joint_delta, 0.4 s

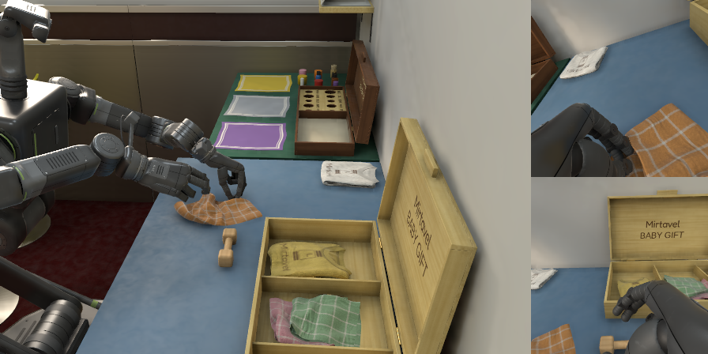R joints 130 62 -116 127 -130 45 -66, 531 -160 976, 30 58 -76, 95 -29 15, 47, tips 15 16 124, 23 78 125, 6 78 125, -10 40 66, -22 39 60. L joints 66 24 -57 102 24 -92 83, 592 75 817, 14 -23 -96, -92 -39 -4, 0, tips 14 -35 125, 24 -51 126, 7 -50 126, -10 -40 66, -21 -39 60. Torso joints 183. Base. Camera 796 -1199 1561, -8 88 -47, 100 8 -1

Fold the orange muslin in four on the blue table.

R501500500500501500500500t500500500i500499500m500500500r500500499l500500500 L496499498498501503501500t505463482i495516492m498514491r500500496l501500496 B500500500
